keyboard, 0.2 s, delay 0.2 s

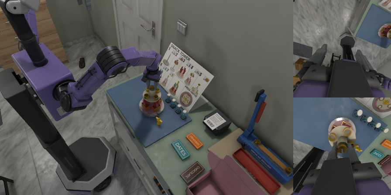R 29 845 806, 0 100 0, 94 0 -35, 36. L -371 513 1158, 0 100 0, 67 0 -74, 94. Base. Camera 1056, 0 76 65, 100 0 0

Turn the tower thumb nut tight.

R> r1 q24
